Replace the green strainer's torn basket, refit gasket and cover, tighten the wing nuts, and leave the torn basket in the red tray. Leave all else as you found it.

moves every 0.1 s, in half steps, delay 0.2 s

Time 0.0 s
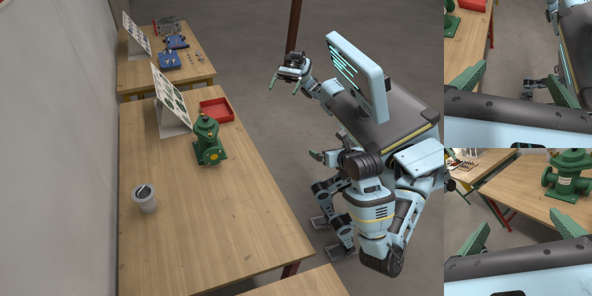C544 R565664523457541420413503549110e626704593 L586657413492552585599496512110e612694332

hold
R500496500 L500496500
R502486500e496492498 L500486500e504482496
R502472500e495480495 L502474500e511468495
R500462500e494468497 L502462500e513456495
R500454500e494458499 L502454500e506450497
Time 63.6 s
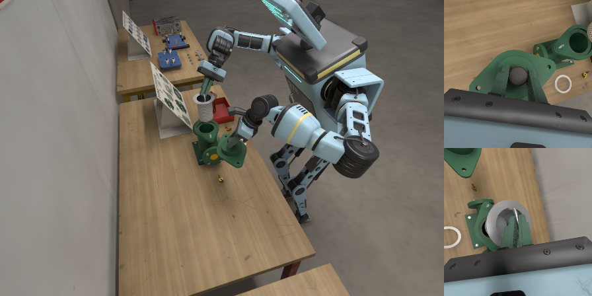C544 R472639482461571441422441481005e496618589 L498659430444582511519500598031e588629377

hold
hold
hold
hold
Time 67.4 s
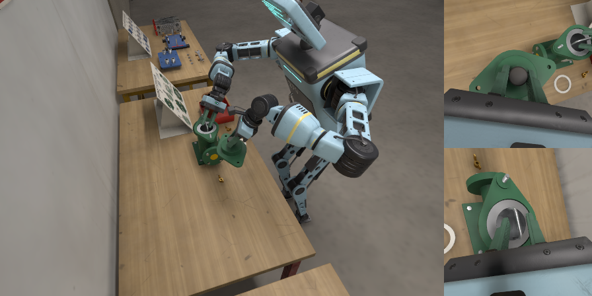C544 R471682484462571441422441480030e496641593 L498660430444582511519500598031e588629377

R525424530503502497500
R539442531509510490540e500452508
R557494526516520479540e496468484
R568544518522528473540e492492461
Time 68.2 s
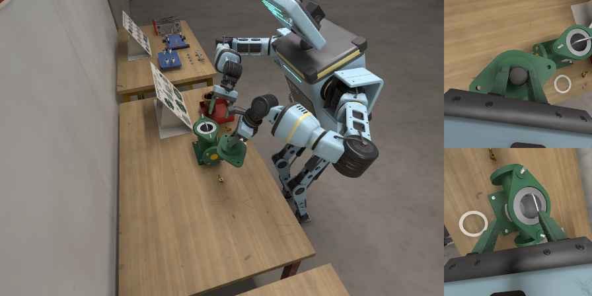C544 R489679492469587463408463491086e495635587 L498660430444582511519500598031e588629377

R570588509525532468500e501540442
R565600512527530464500
R498500499500500500500
R497500503497494497500
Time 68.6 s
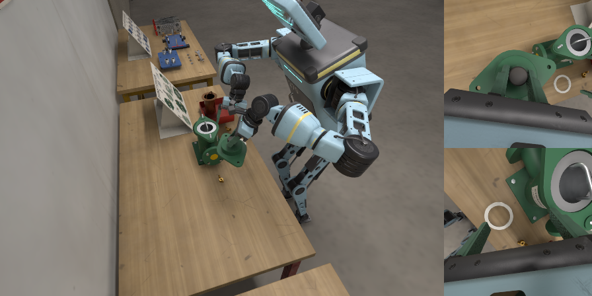C544 R500689492474595483404476512110e494637575 L498659430444582511519500598031e588628377

R473458493491498504506
hold
hold
R498498499500500500495
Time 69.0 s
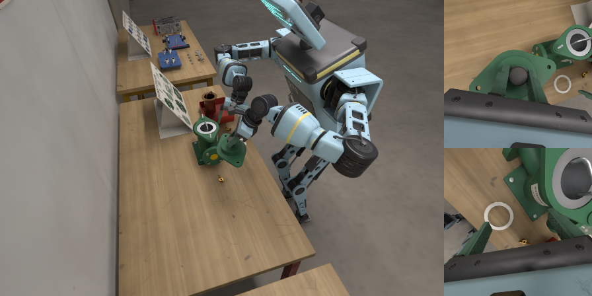C544 R500690493474595483404476511108e494637576 L498659430444582511519500598031e588629377

R514504504501500498500
R531516508502502494500
R535542510508508486500
R528566505513512477500
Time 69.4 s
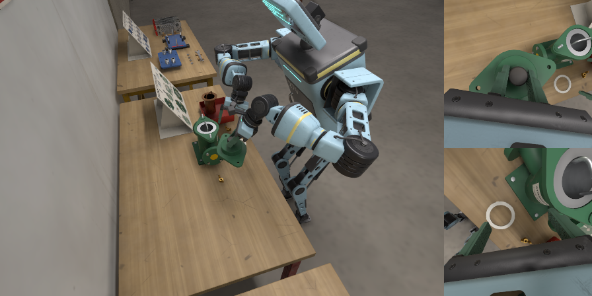C544 R502691493476596484403478512104e494638576 L498659430444582511519500598031e588629377

R519574505516514473500
R513570506514514473500
R509552505510512480500
R505536504508508488500
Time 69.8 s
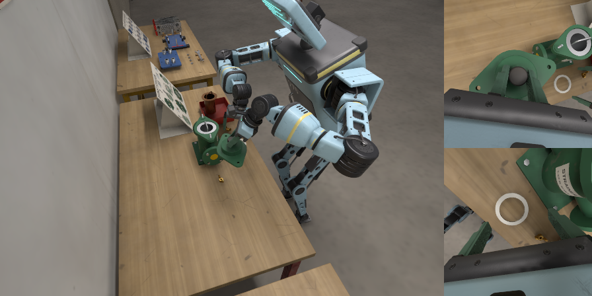C544 R507704494492600495402493520104e496647572 L498659430444582511519500598031e588629377

R502516501
R502506501501500498500
hold
hold
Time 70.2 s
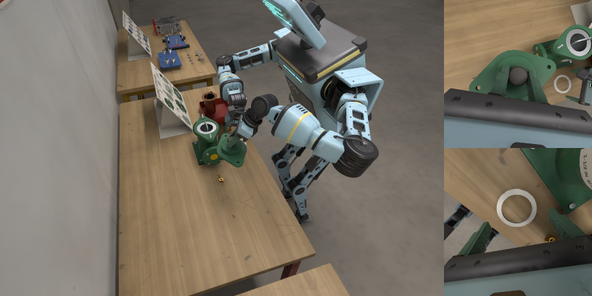C544 R508711495500600500403500524104e497650571 L498659430444582511519500598031e588629377

hold
hold
R500498500
R498498499
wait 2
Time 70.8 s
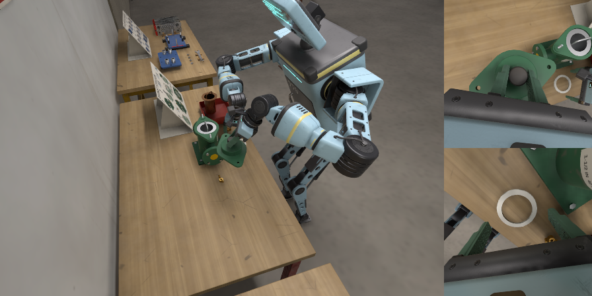C544 R508711495500600500403500524104e496650571 L498659430444582511519500598031e588629377

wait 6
R505520504
R509540506502502501500
R507552504
R504552501
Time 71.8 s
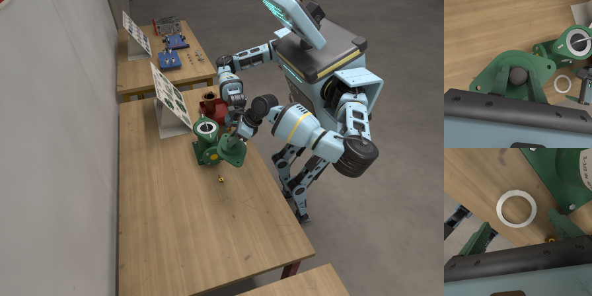C544 R508714495500600500403500524104e497653571 L498659430444582511519500598031e588629377

R501542502
R500526500
R500510500
hold
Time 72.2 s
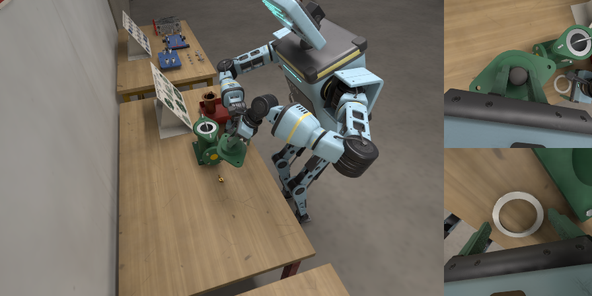C544 R509724495500600501403500525104e498657570 L498659430444582511519500598031e588629377

R501500502500500500460
R501500502500500500460
R500500500500500500460
R500500500500500500460
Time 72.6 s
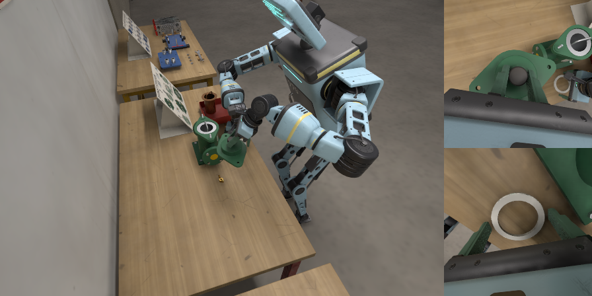C544 R509724495500600501403500525096e498657570 L498659430444582511519500598031e588629377

R500500500500500500490
R502500501500500500490
R502500501500500500490
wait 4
R500476500
R500448500
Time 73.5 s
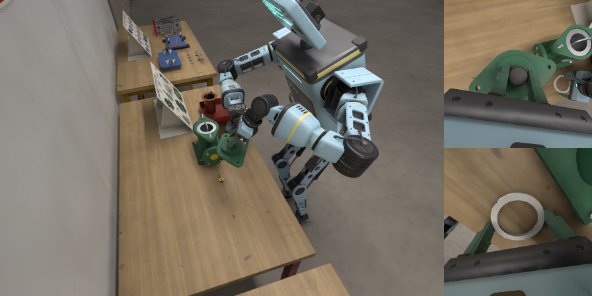C544 R509724495500600501403500525091e499657570 L498659430444582511519500598031e588629377

R498418501500502500500e487450503
R496402499500504500500e487444503
R490392497500510500500e490444499
R486392496500514500500
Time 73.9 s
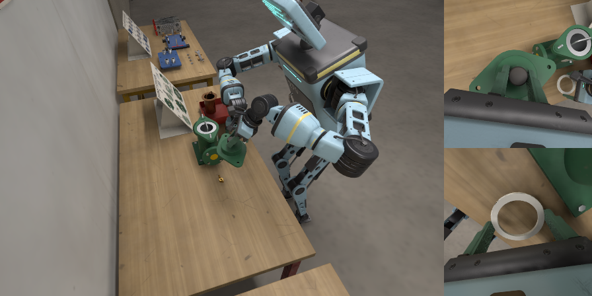C544 R509711495500600500403500526091e496648571 L498659430444582511519500598031e588629377

R481392495500516500500
R477396494500518500500
R465402490500522500500
R450414486500524500500
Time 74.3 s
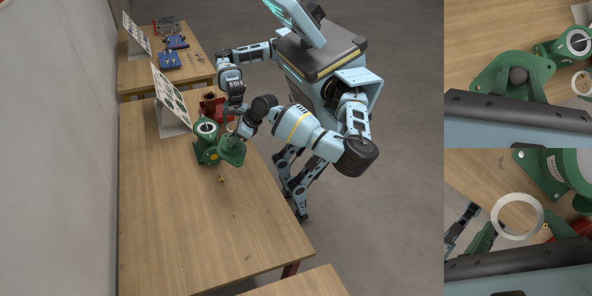C544 R505688494500600500407500536091e495637570 L498660430444582511519500598031e588628377

R427442480500522500500
R407470477500522500500
R401496475500520500500
R405510474499518502500
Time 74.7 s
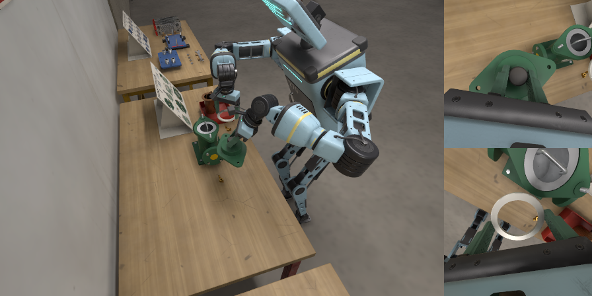C544 R492672491501600500414500551091e495629565 L498659430444582511519500598031e588628377

R425518479499516502500
R447518488499510502500
R474512495499504502500
hold
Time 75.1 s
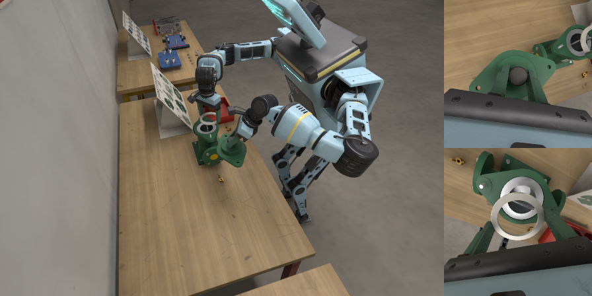C544 R473674486501600500422501562091e497629557 L498659430444582511519500598031e588628377

hold
hold
R500518500
R500536500
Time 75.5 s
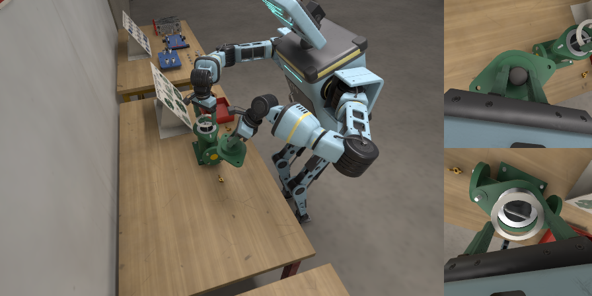C544 R471675485500600500422500563091e497629557 L498659430444582511519500598031e588628377

R502542501
R502536501
R501528502
R499520502
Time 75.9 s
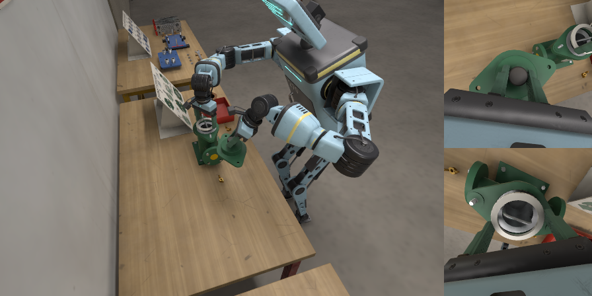C544 R471682485500600500422500563091e497634557 L498660430444582511519500598031e588628377

hold
R500506500
hold
hold
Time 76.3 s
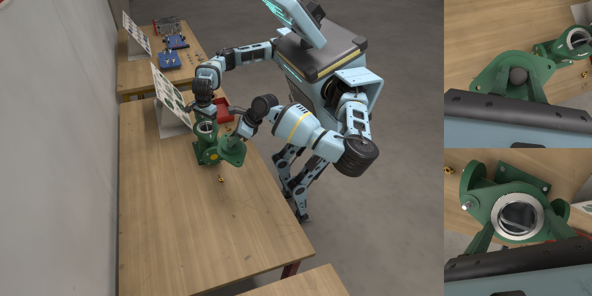C544 R471685485501600500422501563091e497635558 L498659430444582511519500598031e588628377

R502504501502500501513
R500502500
R505500497
R505494497
R502472499
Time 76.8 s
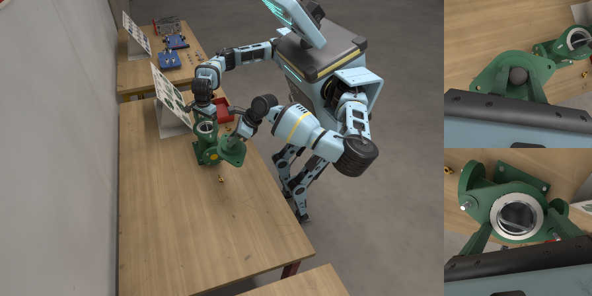C544 R471685485501600500422501563104e497635558 L498660430444582511519500598031e588628377

R500448500499502502500
R501422502
R504408507500504500460 L501494504
R513420520500518500460 L492492523
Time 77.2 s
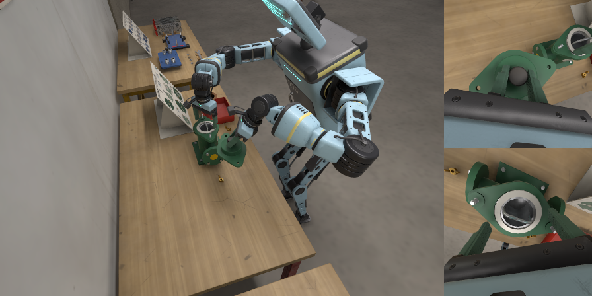C544 R471675485500600500423500563104e497629557 L498659430444582511519500598031e588628377

R525448538500532500460 L480492544
R533488555500546500500 L467490566
R538522564500554500500 L463488575
R539548562501558498460 L462488579
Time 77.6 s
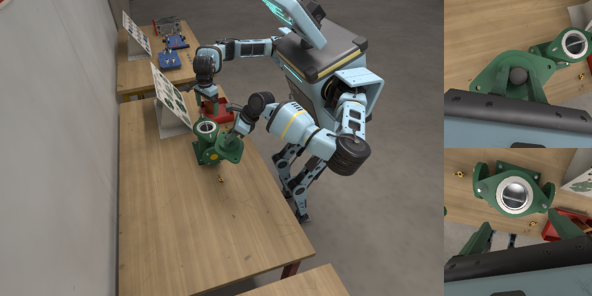C544 R476663492499600500439500579095e495624565 L493659438444582511519500598031e579628380

R535558553501560498464 L460488578e423488547
R533568546500560500500e499532558 L460490578e426484550
R529572545500560500500 L462488579e431488554
R527572545500562500500 L462488579e434490559
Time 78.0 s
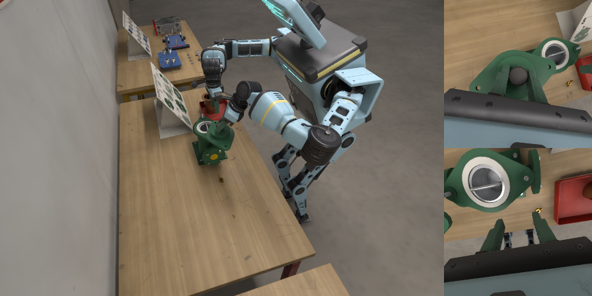C544 R484675504500600500479500598044e494631580 L484658456444582511519500598031e562626390

R528572543500562500500 L462488579e440486560
R528574541500560500500 L462490579499500502500e443486565
R528574541498560499500 L462490577e446490568
R528574543498560499500 L466504572e453500564
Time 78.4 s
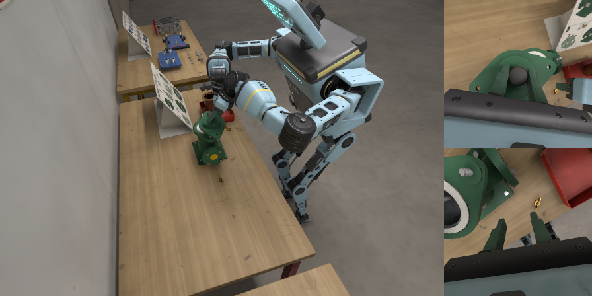C544 R490691514500600500525500597044e496640590 L475657473444582511519500598031e548624404

R526570540500556500500 L472520559e465510551
R524560534500550500500 L485534533e479516532
R521548529500542500500 L495536509e494518509
R515534521500530500500 L503520497e501510498
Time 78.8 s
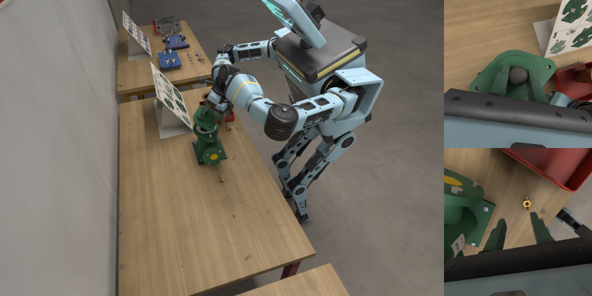C544 R495707522500600500563500578044e499648599 L469662486444582511519501598031e540626415

R511524513500518500500 L505504497e501504498
R504510507500508500500 Le500498500
R501504502
hold
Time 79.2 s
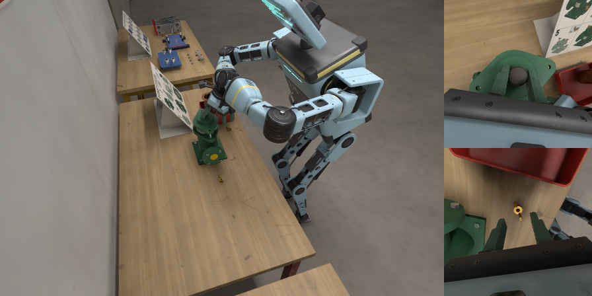C544 R497712526501600500574500567044e500651602 L469666486444582511519501598031e540628415

L502494499
hold
hold
L502500499500498500500
L501508498
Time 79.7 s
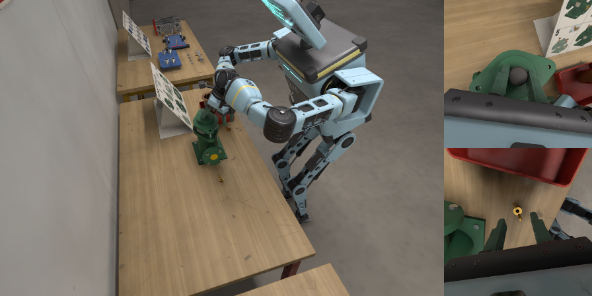C544 R497712526501600500574500567044e500651602 L469665486444582511519500598031e540628415

L502514499499498502500
L502514501
L502514501
L502514499500500500500
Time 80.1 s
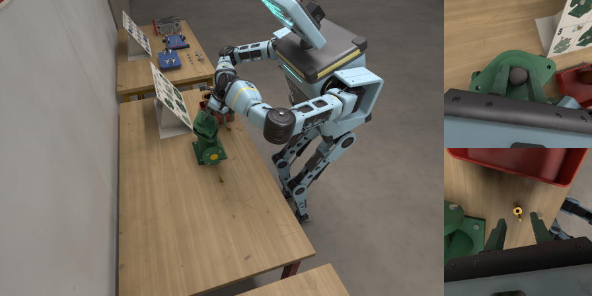C544 R497712526501600500574500567044e500651602 L469669485444582510518501598031e540630414

L502516499
L502512501
L502504501
hold
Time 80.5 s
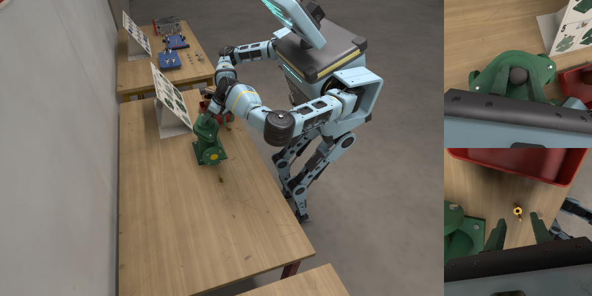C544 R497712526501600500574500567044e500651602 L469673485444582510518501598031e540632414

hold
L500504500501500498519
L500502500
L502500501
L502492499
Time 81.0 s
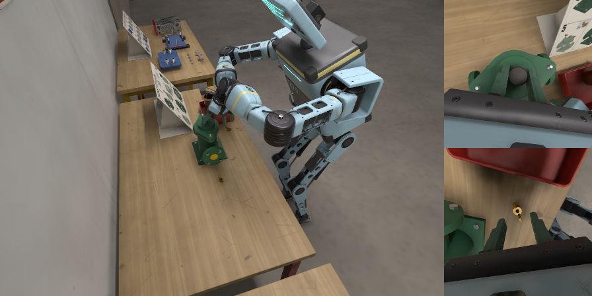C544 R497712526500600500574500567044e500651602 L469673485444582509518501598041e540632415

L509472498
R500498500 L516450496502498501494
L522428487502492499500e509456488
L525418476504486495500e512450487
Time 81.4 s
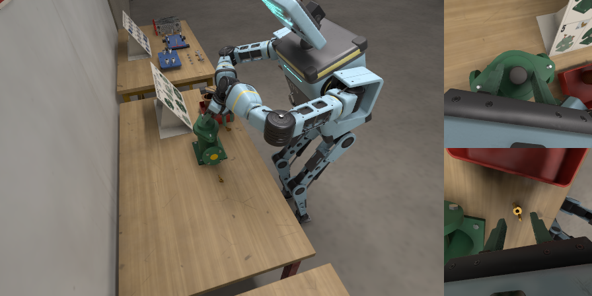C544 R497712526501600500574500567044e500651602 L470669485444582510518501598050e541629413

L523426454508470492500e515458483
L517450436513454489500e518472478
L513470429514446487500
L513488431514442487500
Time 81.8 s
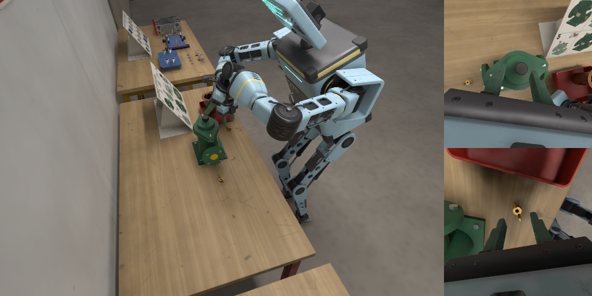C544 R498712526501600500574500567044e500651602 L475653478446584504501495600044e544621409

L513520437516442486500
L513546445516442486500
L513570452514442485500
L512580456514442485500
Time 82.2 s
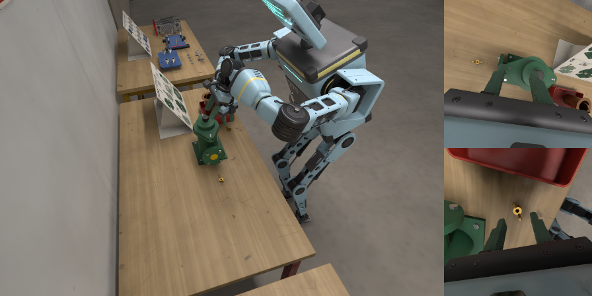C544 R497712526500600500574500567044e500651602 L478654463455589494458485589044e547622405

L512584456514442487500
L514584456516440488500
L514584458516442488500e509538488
L513584460516442486500
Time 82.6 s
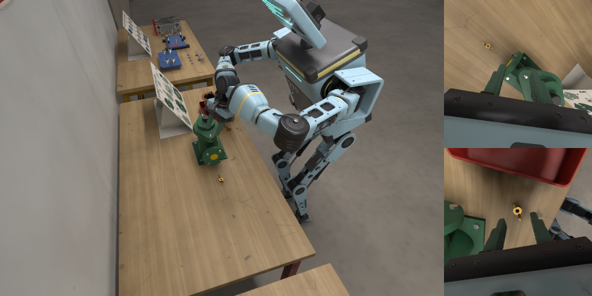C544 R497712526500600500574500567044e500651602 L481671453469594488422483560044e549632403

L513584460516442486500
L513584460516442486500
L512582462514442487500
L512578464514444487500
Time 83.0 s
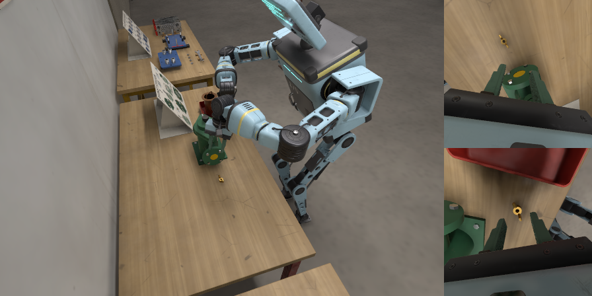C544 R497712526500600500574500567044e500651602 L483690444485598490403487518044e551641400

L511570468513452489500
L509558474511460491500
L507540481508470494500
L503526488505482497500
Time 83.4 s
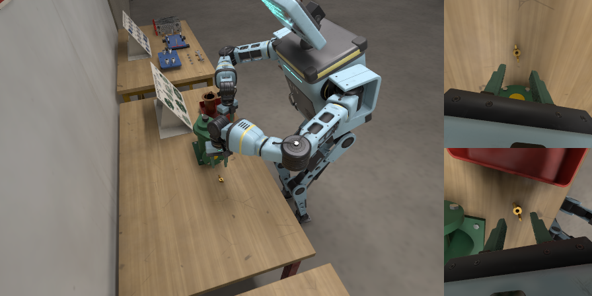C544 R497712526500600500574500567044e500651602 L486706437497600497402496479044e554650399

L502512494502492499500
L501504498
hold
hold
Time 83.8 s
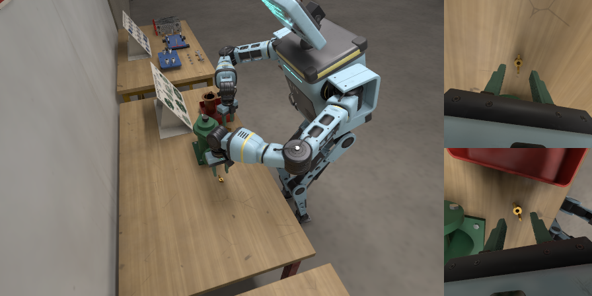C544 R497712526500600500574500567044e500651602 L487711435500600500406500467044e555652399

hold
hold
L498500499
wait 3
R500520500500502500492 L498520501500498500492
R501538498500504500500 L498540501
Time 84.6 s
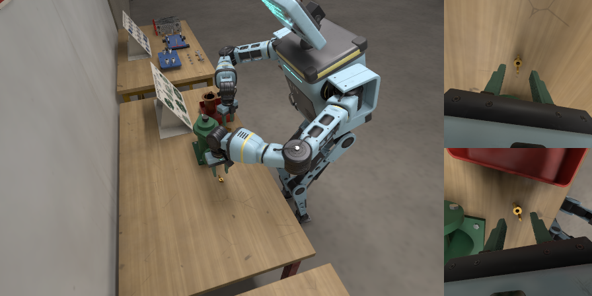C544 R497712526500600500574500567044e500651602 L486711435500600500406500467044e555652399

R501550498 L499552502
R500550500 L500548500
R499540502 L500538500
R500524500 L502524501
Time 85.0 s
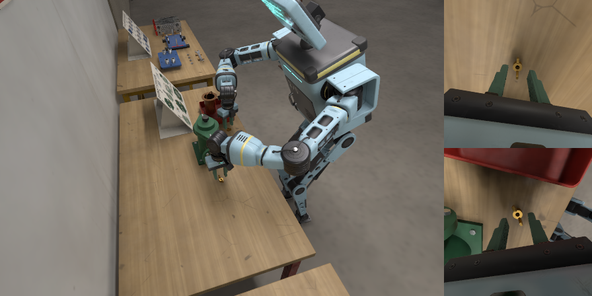C544 R497721525501600500575500566036e501656601 L486720435500600500406500466036e555656401

hold
R500502500
R500500500500500500464 L500500500500500500464
L500502500
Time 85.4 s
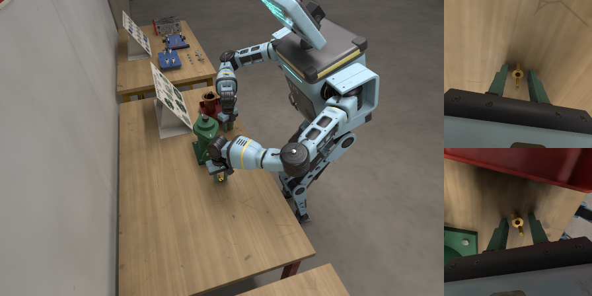C544 R497725525500600500575500566036e502658601 L486724435500600500406500466036e555657402

hold
hold
hold
hold
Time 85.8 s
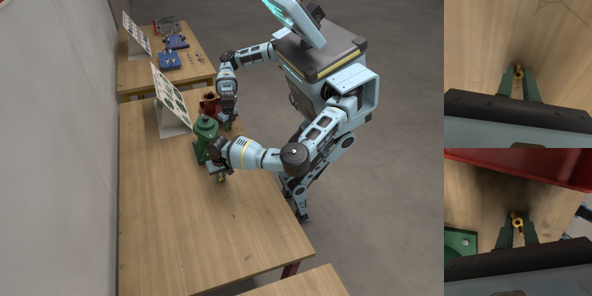C544 R497725525501600500575500566018e502658601 L486724435500600500406500466018e555658402

hold
hold
L501502498
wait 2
R500476500 L500478500
R498448499500498500500 L499450502
R488424492500488500500 L494418513500502500500e491458494
R479412486500476500500 L493404525500506500500e484450500
R472412482502468501500 L488396536500510500500
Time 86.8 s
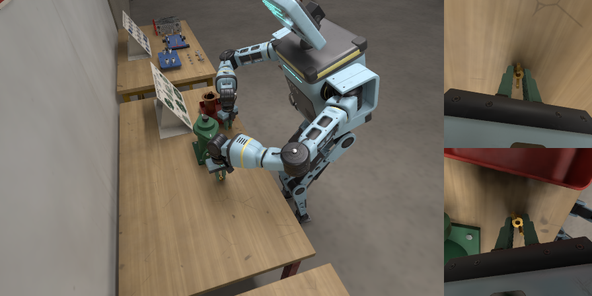C544 R497718525500600500574500567018e501654601 L486717435500600500406500466018e554653400

R470420479502464501500 L487400540501512498500
R469422477500462500500 L484400543500512500500
R467424476500462500500 L486400544500510500500
R467424476501462498500 L486400544500510500500
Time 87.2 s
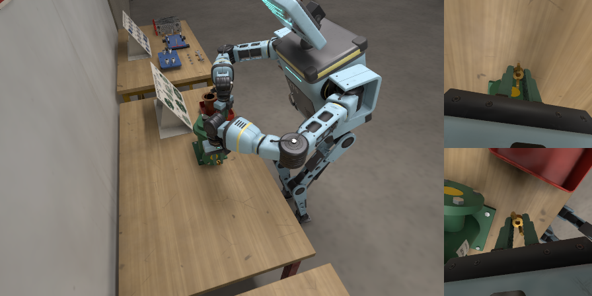C544 R491699521500600500555500583018e497644597 L484695443500600500404500473018e549643403

R467422478501462498500e491452473 L483404545500512500500
R467424478500462500500 L479424561500512500500
R465428476499464502500 L476446574500512500500
R462442473500464500500 L480478567500510500500
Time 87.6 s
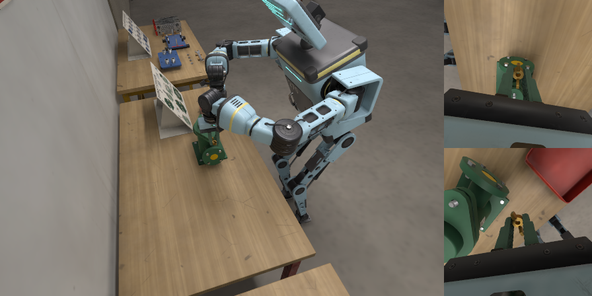C544 R483682516501600500529500596018e495634591 L480673453500600500402500482018e542632412

R456454471500462500500 L484498550500506500500
R451472466500462500500 L491506525
R450488463500464500500
R457500469499472502500
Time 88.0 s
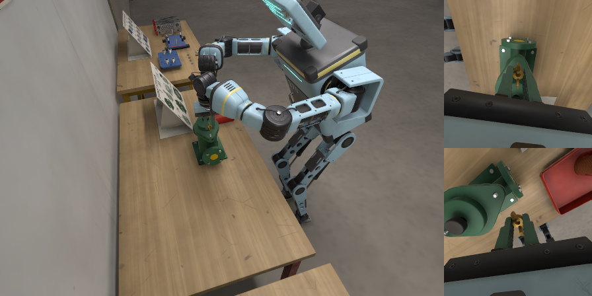C544 R475670510501600500501500600018e494628581 L476669466500600500401500488018e537630421

R467504478499482502500 L500500500
R482504489499490502500
R495502496
hold
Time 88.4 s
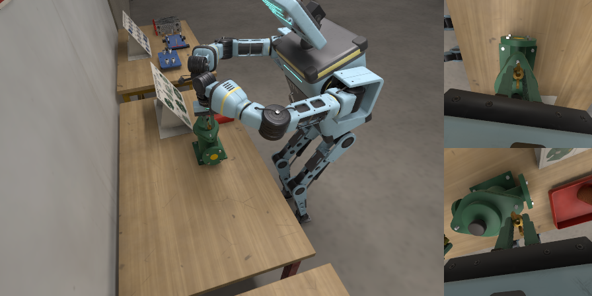C544 R466670504501600500482500598018e494628574 L476670466500600500401500488018e537631421

hold
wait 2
R500502500
hold
hold
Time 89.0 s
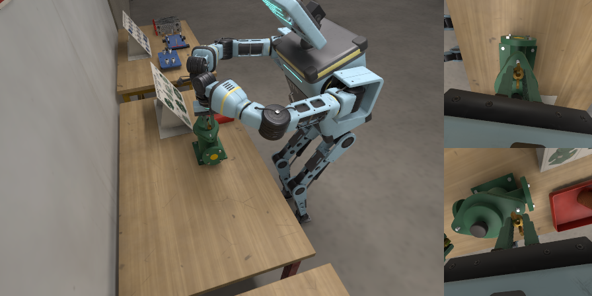C544 R466670504500600500481500598018e494628574 L476670466500600500401500488018e537631421

hold
R500516500 L500516500
R500532500 L501534502
R500540500 L499542502
